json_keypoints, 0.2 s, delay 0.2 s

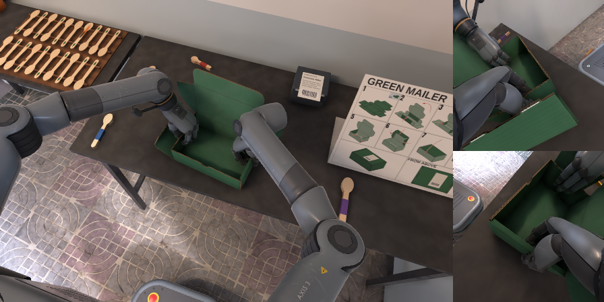R 626 -128 810, -10 -38 -92, 7 92 -39, 6, tips 16 35 122, 24 56 122, 6 58 123, -13 55 120. L 628 105 823, -8 8 -99, 13 99 7, 0, tips 17 -40 123, 24 -53 124, 6 -54 125, -13 -49 120. Base. Camera 209 -184 1659, 45 15 -88, 32 -95 0
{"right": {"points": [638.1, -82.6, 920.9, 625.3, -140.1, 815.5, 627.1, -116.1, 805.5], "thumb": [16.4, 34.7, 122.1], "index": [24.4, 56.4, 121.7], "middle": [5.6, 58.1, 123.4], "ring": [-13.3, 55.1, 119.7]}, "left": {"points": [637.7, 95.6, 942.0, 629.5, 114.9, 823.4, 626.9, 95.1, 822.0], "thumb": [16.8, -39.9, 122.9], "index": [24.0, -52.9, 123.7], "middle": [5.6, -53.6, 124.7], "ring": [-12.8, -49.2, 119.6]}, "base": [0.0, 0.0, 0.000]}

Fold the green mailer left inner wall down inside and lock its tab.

{"right": {"points": [632.6, -102.2, 922.7, 621.6, -139.2, 808.7, 622.8, -119.8, 804.0], "thumb": [22.3, 70.2, 104.5], "index": [23.4, 41.7, 115.7], "middle": [5.6, 47.9, 119.3], "ring": [-13.2, 52.0, 119.1]}, "left": {"points": [640.6, 96.3, 940.6, 632.1, 115.8, 822.1, 629.7, 96.0, 820.7], "thumb": [24.7, -74.9, 103.7], "index": [23.0, -34.8, 114.7], "middle": [5.6, -38.2, 116.7], "ring": [-13.1, -47.6, 118.9]}, "base": [0.1, -0.1, 0.000]}
